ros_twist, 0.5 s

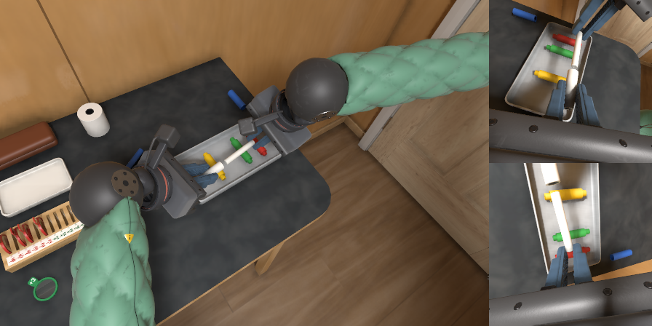R 643 -633 897, 35 -14 -93, 75 -55 37, 10. L 719 -534 897, -45 -63 -64, -81 58 0, 16. Camera 632 -263 1419, 4 -51 -86, -98 -20 8

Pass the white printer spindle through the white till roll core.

right_twist: {linear: {x: 0.021, y: 0.030, z: -0.002}, angular: {x: 0.00, y: 0.00, z: 0.00}}
right_gripper: {position: 0.000}
left_twist: {linear: {x: 0.000, y: 0.000, z: 0.000}, angular: {x: 0.00, y: 0.00, z: 0.00}}
left_gripper: {position: 0.000}
